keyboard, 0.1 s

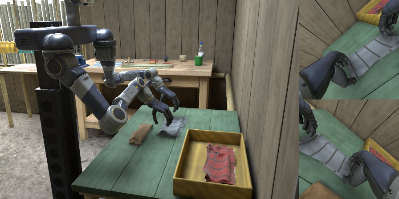R 54 519 1232, 5 100 6, 98 -4 -18, 44, tips 15 17 124, 21 77 125, 4 76 125, -13 77 122, -28 78 109. L 101 518 1420, 1 100 -8, -93 4 37, 50, tips 15 -14 125, 21 -79 125, 4 -80 125, -12 -80 122, -27 -82 110. Base. Camera 580, -1 30 95, 100 2 0

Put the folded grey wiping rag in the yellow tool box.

R> f5 L> f4
